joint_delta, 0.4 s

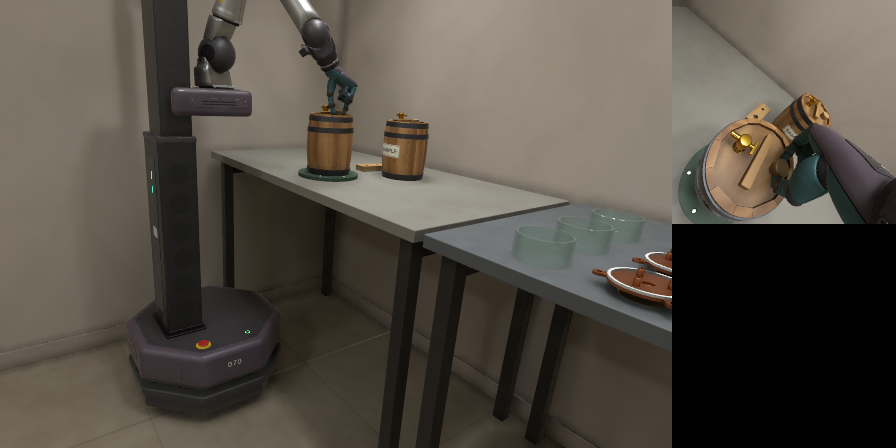R joints 52 19 -7 121 62 36 -109, 347 -277 1014, -4 -2 -100, 100 0 -4, 12, tips 15 28 124, 15 66 125, 7 45 62, -10 43 56, -22 42 51. Torso joints 748. Base. Camera -486 -1409 1073, 57 76 -29, 81 -58 6

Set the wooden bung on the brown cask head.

R492456484488447542557514t500491500i500510500m500499506r500498506l500499504 B500500500
